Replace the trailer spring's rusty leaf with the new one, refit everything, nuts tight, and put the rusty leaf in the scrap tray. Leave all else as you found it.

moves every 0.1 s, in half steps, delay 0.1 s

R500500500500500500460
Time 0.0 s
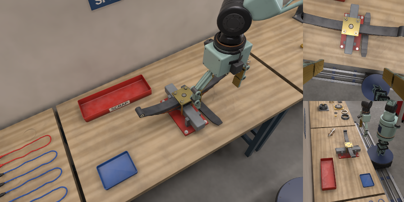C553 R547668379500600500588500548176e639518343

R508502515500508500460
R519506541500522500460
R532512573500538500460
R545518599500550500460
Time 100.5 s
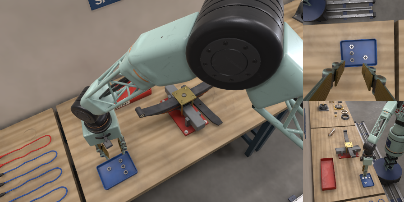C553 R444708350499600500402499479069e531546317

R584420566501540496500
R584420568499540494500
R583422570499542494500
R585426570501542496500
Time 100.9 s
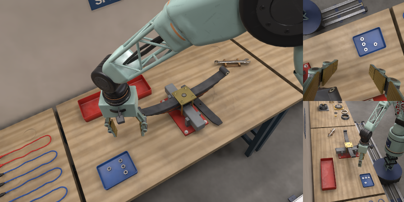C553 R462691364498600500400498509103e548533321

R591438573501544496500
R596458578501546496500
R600484582501548494500
R602500582501550494500
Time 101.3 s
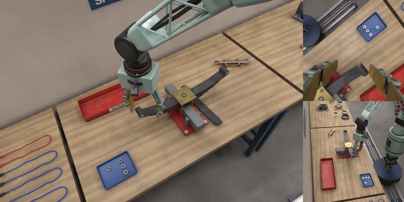C553 R482680380498600500409498541103e563525326

R602516584501550496500
R604524585501550496500
R604528583501550496500
R598530580501548496500
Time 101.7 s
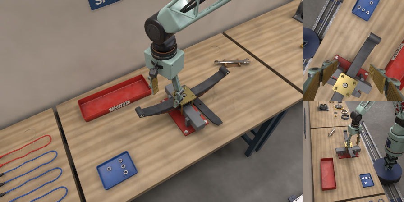C553 R503683398499600499430500572103e573524337

R584532566503540496500
R562536551503530496500
R533548527503516496500
R511560510503506496500
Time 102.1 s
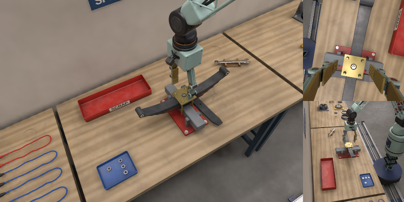C553 R519690410499600499452501588103e577527345

R500556500
R500540500504500499460
R500518500504500499460
R500506498502500500460
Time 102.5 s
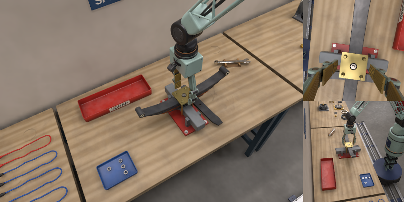C553 R520700411500600500453500588103e573531349

R500500500500498500460
R500500500500500500460
R500500500500500500490
R500500500500500500490
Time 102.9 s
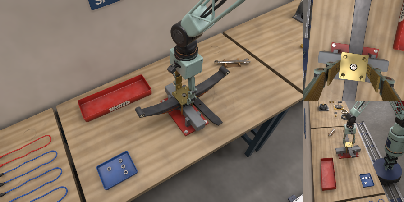C553 R520700411500600500453500588085e573531349

R500500500500500500490
hold
hold
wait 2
R500492500
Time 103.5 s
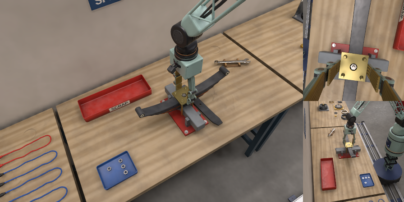C553 R520700411500600500453500588085e573531348

R500480500
R500462500
R500448502
R497440506500498500500
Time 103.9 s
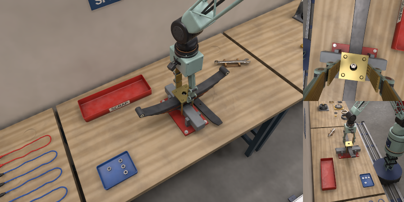C553 R520694411500600500453500588085e576528346

R492446515500492500500
R480466542500480500500
R470486571498470500500
R461504594498460498500
